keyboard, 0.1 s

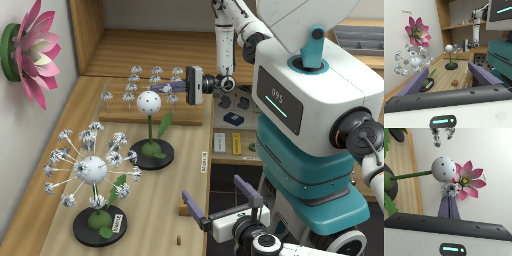R -118 933 1466, -95 -9 -31, -1 -95 31, 1. L 57 860 903, -39 17 90, 92 0 40, 128. Base. Camera 1924, 1 60 80, 100 -1 0

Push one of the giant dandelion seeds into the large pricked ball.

R> d25 f2 s17 i6 q5 j1 x1
